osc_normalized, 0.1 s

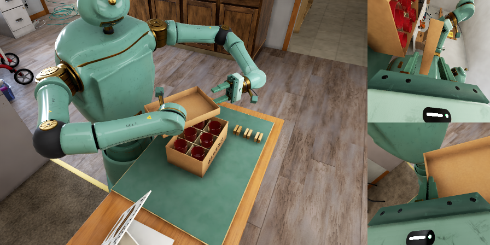R 384 -88 184, -72 27 -64, 36 93 0, 2. L 475 157 178, -35 -94 0, 0 0 100, 49. Base. Camera 868 -468 759, -48 53 -70, 77 64 -4

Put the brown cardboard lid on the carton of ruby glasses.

[0.000, 0.000, 0.000, 0.000, 0.000, 0.000, 1.00, -0.015, -0.050, 0.003, -0.008, -0.009, 0.000, 0.10, 0.000, 0.000, 0.000]
